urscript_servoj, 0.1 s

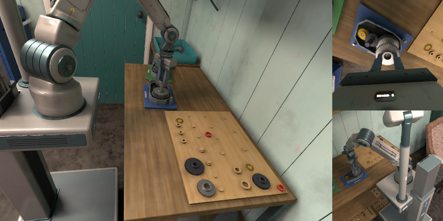R joints -60 38 -38 110 33 44 -26, 471 243 912, 0 0 -100, 49 -87 0, 31. Torso joints 535. Base. Camera 262 -574 1341, 24 77 -59, 97 -19 15
servoj([-1.0461, 0.6589, -0.6650, 1.9212, 0.5741, 0.7645, -0.4569])
rq_move(183)
set_torso([0.535])
set_base([0.000, 0.000, 0.0000])

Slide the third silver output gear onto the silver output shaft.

servoj([-1.0415, 0.6642, -0.6591, 1.9216, 0.5785, 0.7588, -0.4602])
rq_move(255)
set_base([0.000, 0.000, -0.0001])
